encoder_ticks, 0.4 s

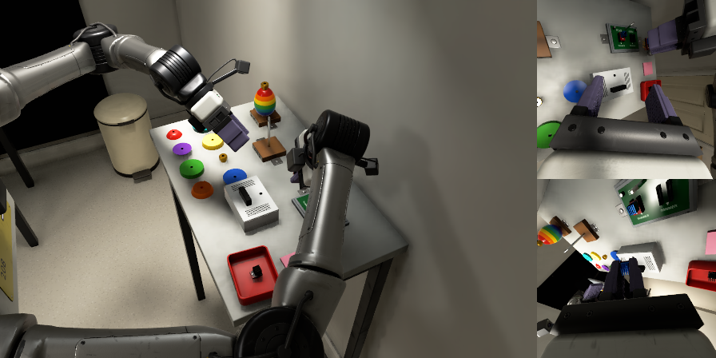R joints 77 23 -65 80 -84 84 -110, 599 -37 127, -6 52 -85, -29 -82 -48, 12. L joints 79 44 -72 121 -113 60 69, 517 77 159, 47 -56 -68, -31 -83 47, 66. Torso joints 324. Base. Camera 299 -545 684, 30 65 -70, 91 -42 -1
2927,2310,1309,2953,1092,3002,794,12,2945,2551,1227,3427,761,2731,2832,66,324,0,0,2048

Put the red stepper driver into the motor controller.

2985,2265,1229,2871,1025,3089,686,0,3014,2469,1168,3427,722,2952,2951,66,324,0,0,2048
